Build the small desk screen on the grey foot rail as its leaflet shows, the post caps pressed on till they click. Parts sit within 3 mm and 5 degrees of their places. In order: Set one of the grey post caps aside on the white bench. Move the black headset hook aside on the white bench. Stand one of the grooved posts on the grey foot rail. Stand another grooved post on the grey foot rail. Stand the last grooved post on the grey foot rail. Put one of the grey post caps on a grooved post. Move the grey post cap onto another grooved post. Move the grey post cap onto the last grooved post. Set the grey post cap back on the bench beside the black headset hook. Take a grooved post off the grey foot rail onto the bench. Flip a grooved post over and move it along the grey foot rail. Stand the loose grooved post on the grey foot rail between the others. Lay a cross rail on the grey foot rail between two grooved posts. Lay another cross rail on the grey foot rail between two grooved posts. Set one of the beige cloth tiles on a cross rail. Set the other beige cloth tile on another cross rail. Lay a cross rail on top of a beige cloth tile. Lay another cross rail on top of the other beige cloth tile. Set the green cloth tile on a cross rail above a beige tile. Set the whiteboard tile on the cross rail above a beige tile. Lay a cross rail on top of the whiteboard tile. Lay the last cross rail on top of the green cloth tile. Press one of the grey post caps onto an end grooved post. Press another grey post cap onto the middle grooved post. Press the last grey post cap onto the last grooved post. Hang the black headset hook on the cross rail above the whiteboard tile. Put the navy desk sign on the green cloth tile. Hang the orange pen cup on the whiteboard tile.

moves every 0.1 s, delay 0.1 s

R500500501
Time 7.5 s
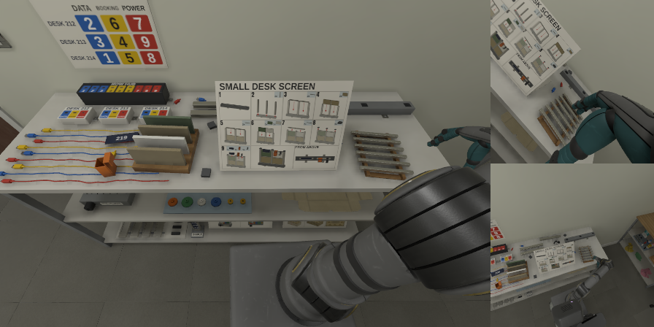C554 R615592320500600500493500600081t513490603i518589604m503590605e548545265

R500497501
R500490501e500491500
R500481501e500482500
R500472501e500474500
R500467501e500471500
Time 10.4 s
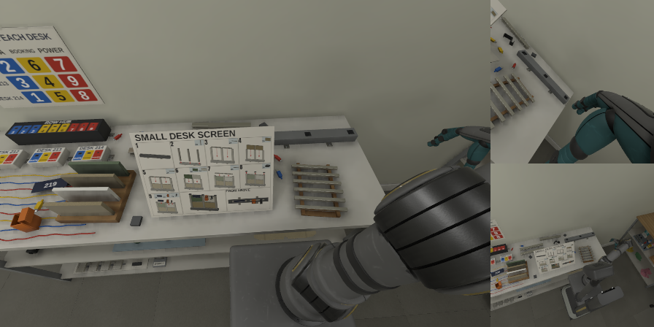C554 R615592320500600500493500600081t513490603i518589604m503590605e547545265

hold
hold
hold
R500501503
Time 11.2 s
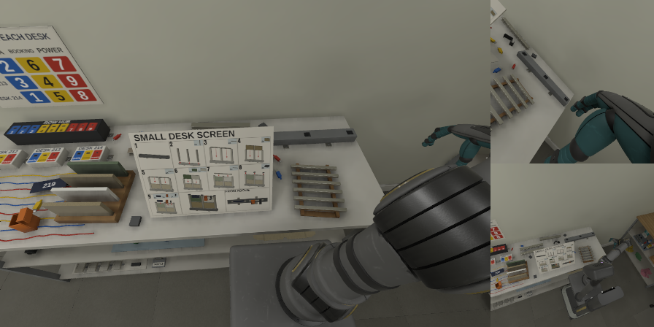C554 R612594326500600501490499600068t513499605i518579606m503580605e547545266

R460523555502492501500t500511500i500489500m500488500
R458525557502492501500t500504500i500498500m500498500
R457525558502492502500t501515499i500491499m500494499
R456526557502492502500t500503500i500497500m500497500
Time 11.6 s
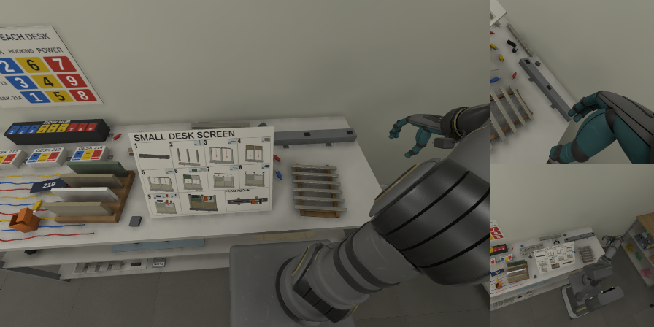C554 R599602343498600502482497598050t513508605i518571606m503572605e547545268

R456526557502492502500t500510499i500493499m500495499
R455527556502492502500t499497500i500501500m500499500
R456527556502492502500t500497500
R456528556502492502500
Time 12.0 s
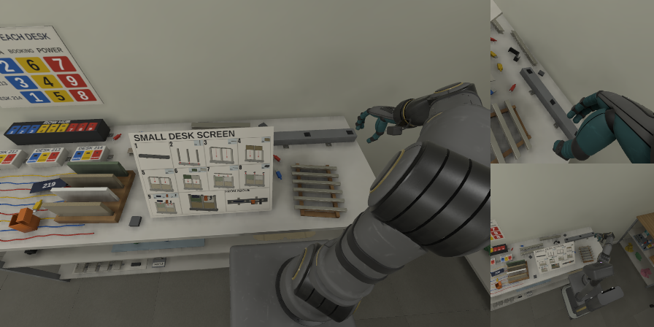C554 R587609358496600503475496597040t513514604i518566605m503568605e549546273

R456528556502492501500t500498500
R456528555502492501500
R455529555502492501500
R455530554502493502500
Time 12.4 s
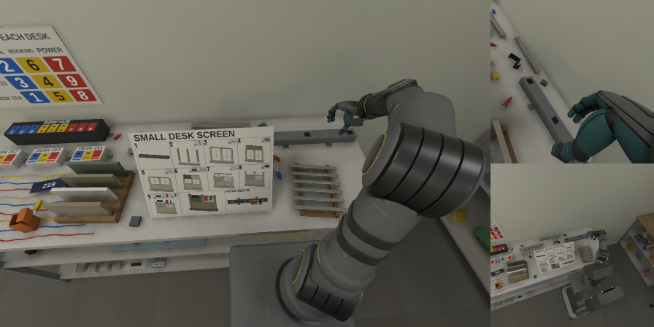C554 R572619377494600504465494594044t513511604i518568605m503568605e551550286

R455531554502493502500
R455532553503493502500
R455533552503493501500
R455534551504493501500
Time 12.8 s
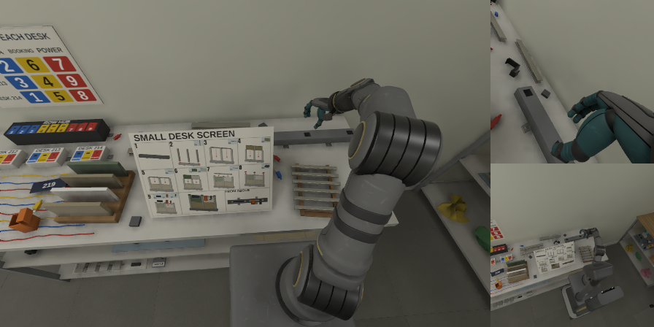C554 R559627391492600505459492591044t513511604i518568605m503568605e552554295

R455535551504493501500
R455536550504493501500
R455537549504493501500
R455538547505493501500
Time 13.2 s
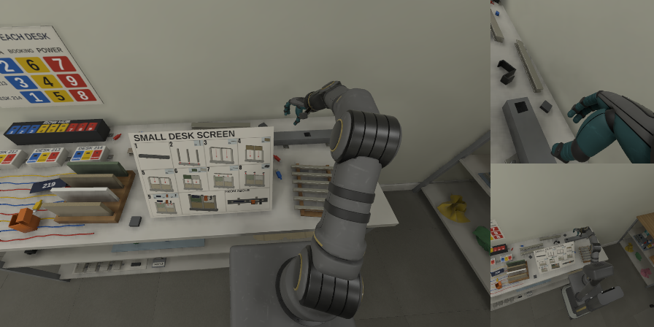C554 R545638406490599508452489587044t513511604i518568605m503568605e552564308

R455539546506493500500
R457540544506494500500
R462537538506495500500
R468531531505496500500
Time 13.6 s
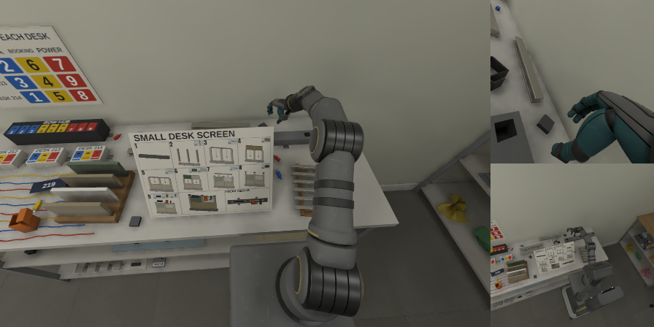C554 R530652422489599512446484582044t513511604i518568605m503568605e547583323

R479521520504497500500
R489511511
hold
hold
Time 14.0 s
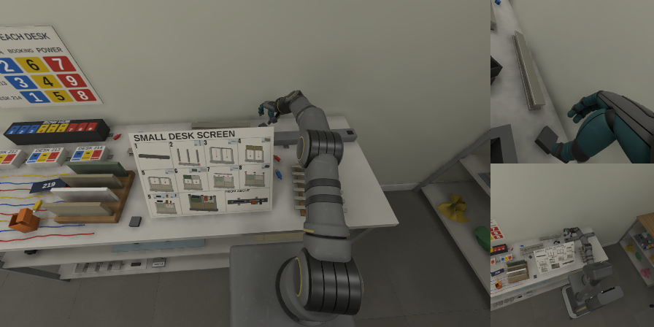C554 R524657427489598515444482581044t513511604i518568605m503568605e545592326

hold
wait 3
R502499500
hold
hold
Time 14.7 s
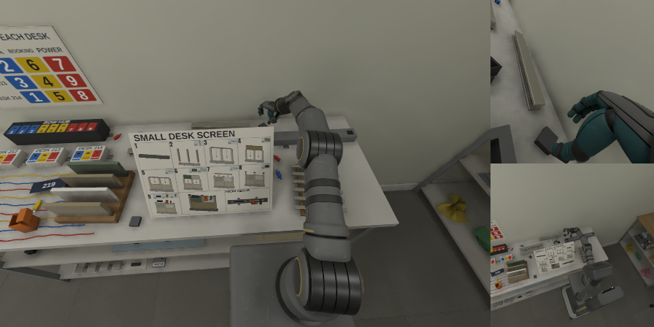C554 R524657427489598515444481580044t513511604i518568605m503568605e545592326

R501499500
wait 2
R499510501
R498520501501500500500
R497528502
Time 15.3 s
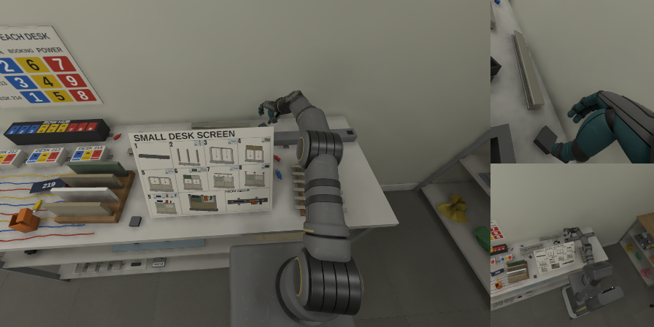C554 R524658427489598515444481580044t513511604i518568605m503568605e545594326

R498529503
R498525503
R498520503
R499513502
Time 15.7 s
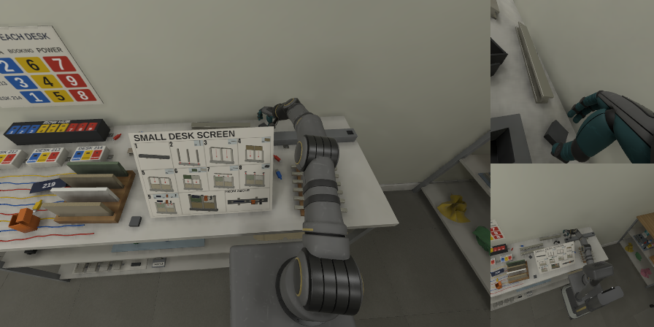C554 R524666428489598516443481580044t513511604i518568605m503568605e545600328

hold
hold
Rt500503500i500497500m500498500
Rt500505500i500495500m500496500
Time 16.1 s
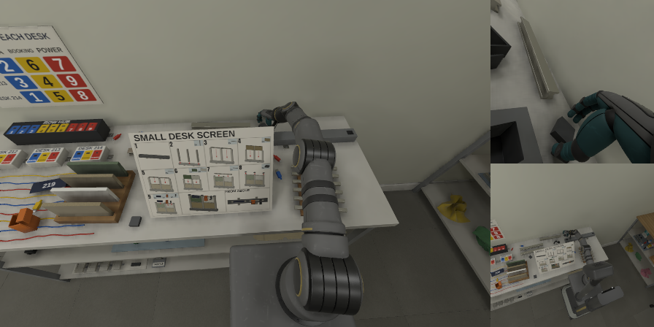C554 R523669429489598516444481580044t513511604i518567605m503568605e545602328

Rt500505500m500495500
Rt500505500i500495500m500496500
Rt500504500i500495500m500496500
Rt500504500i500495500m500496500
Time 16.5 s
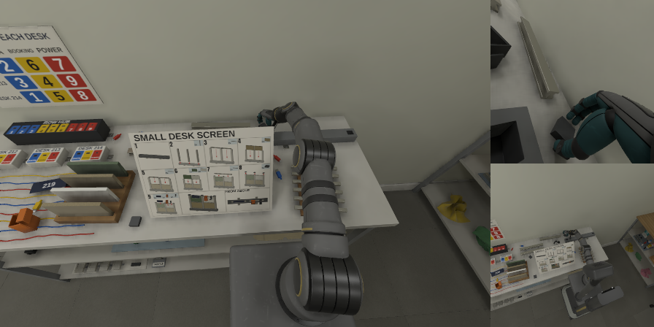C554 R523669429489598516444481580033t513517604i518561605m504563605e545602328

Rt500504500i500495500m500496500
Rt500504500i500495500m500496500
Rt500499500i500501500m500496500
Ri500501500m500496500
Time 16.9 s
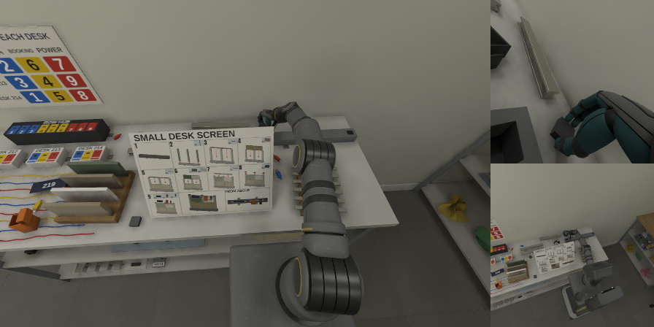C554 R523669429489598516444481580027t513519605i518558606m504558605e545602328

Rt500502499i500498499m500501500
Rt500508499i500495499m500501500
Rt500510499i500494499m500500499
Rt500508499
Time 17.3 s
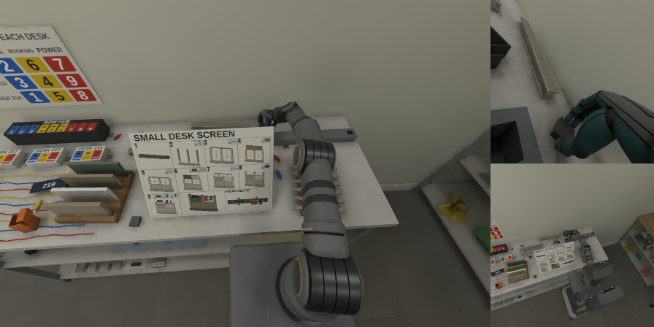C554 R523669429489598516444480580025t513520604i518557605m504559605e545602328

Rt501505499m500497499
Rt501506499i500495499
hold
Rt500507499
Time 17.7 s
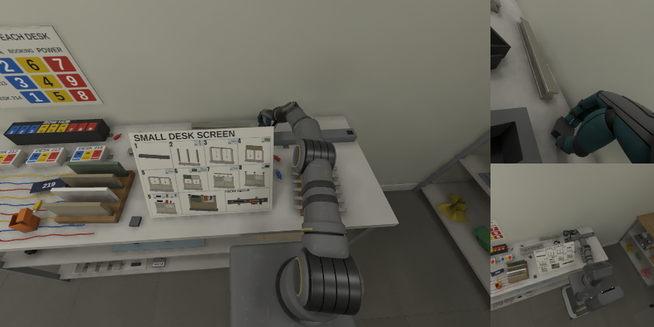C554 R523669429489598516444480580023t513521604i518556605m504558605e545602328

hold
R500499500
R500488500
R501475499
R509464496
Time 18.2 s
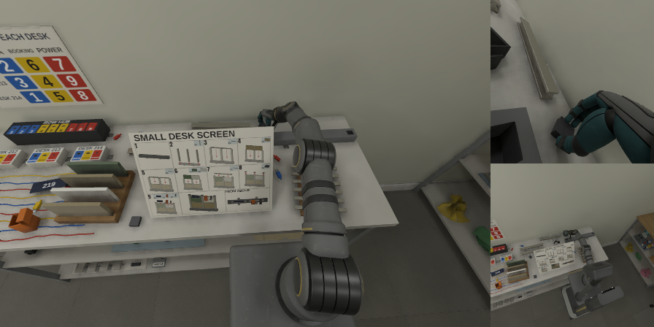C554 R523668429489598516444481580023t513522605i518556605m504559605e545600328

R520461491
R536463484
R549467477501500500500
R558472471
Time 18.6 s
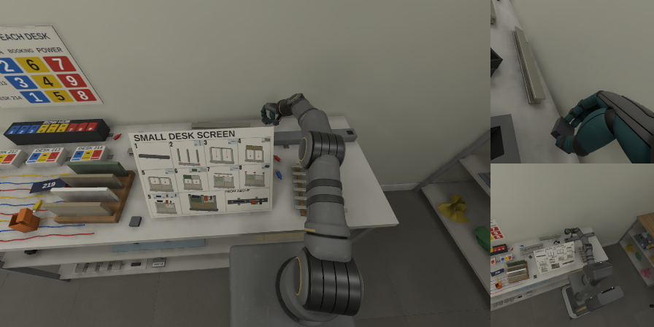C554 R530656426489598516444480580023t513522605i518556605m504559605e550588324

R563477468501501500500
R565482466e529469475
R565487465
R566492464501500501500
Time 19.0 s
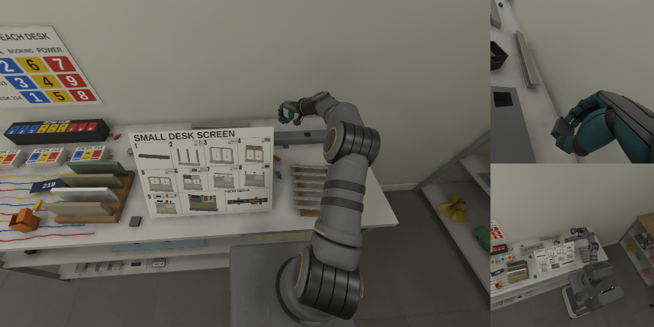C554 R549649417489598518444479580023t513522605i518556605m504559605e560578317

R566496463
R566500462501501500500
R565503462501501500500
R564508462
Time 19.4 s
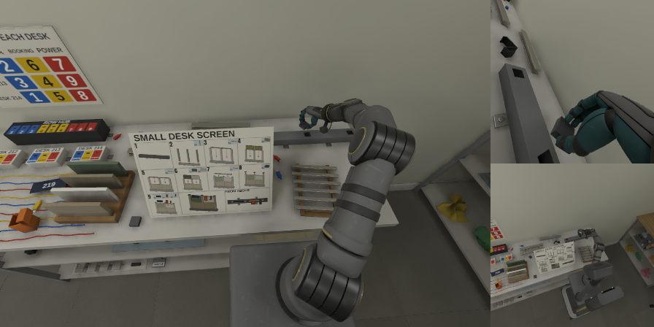C554 R569648405489597519445478580023t513522605i518556605m504559605e569574310

R564511462
R564515462501501501500
R562518462
R561522462
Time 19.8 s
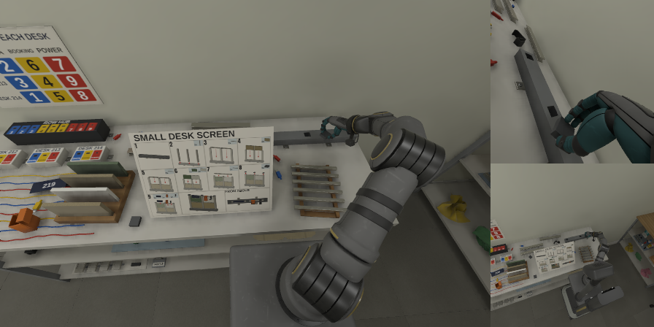C554 R586651395489597520445477581023t513522605i518556605m503559605e576575306

R559523464501500500500
R552523468
R543521473
R528515482500501500500
